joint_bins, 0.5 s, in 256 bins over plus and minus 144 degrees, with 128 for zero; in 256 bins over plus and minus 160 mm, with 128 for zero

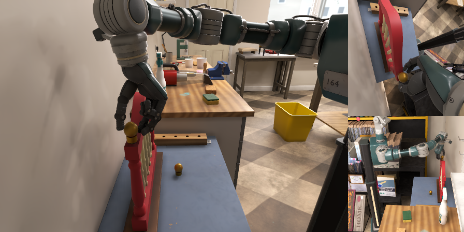R joints 97 13 -90 57 100 -103 -164, 640 -21 1093, 39 26 -88, -79 -41 -47, 41, tips 15 18 124, 24 74 125, 6 75 126, -10 40 66, -21 39 60. Torso joints 745. Base. Camera 653 389 1295, -23 -88 -41, -97 25 -1

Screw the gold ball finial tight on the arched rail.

128 128 128 128 128 129 131 63 128 133 128 128 122 128 128 121 128 128 128 128 128 128 128 128 128 128 128
